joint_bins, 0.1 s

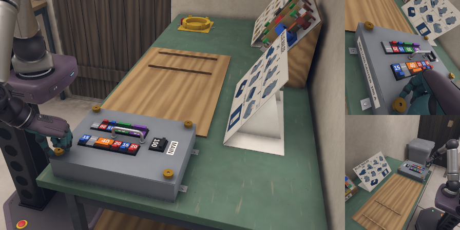R joints 52 37 -14 91 48 72 -128, 365 -345 89, 1 0 -100, 77 64 1, 16, tips 17 26 124, 15 68 125, 6 45 69, -10 42 62, -22 41 55. Torso joints 671. Base. Camera 844 -919 672, -21 80 -56, 96 26 1

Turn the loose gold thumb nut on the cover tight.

128 128 128 128 128 128 128 31 123 130 128 132 126 128 128 128 128 128 128 128 128 128 128 128 128 128 128
